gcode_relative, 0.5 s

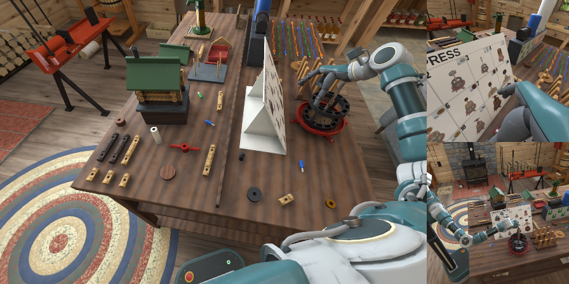R 526 -518 200, 5 44 -90, 99 -14 -2, 96, tips 15 -12 123, 24 106 124, 7 107 125, -10 40 66, -22 39 59. Base. Camera 122 -27 629, 55 -17 -82, -29 -96 0

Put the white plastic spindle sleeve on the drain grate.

G91 G1 X0.1 Y0.9 Z-36.8
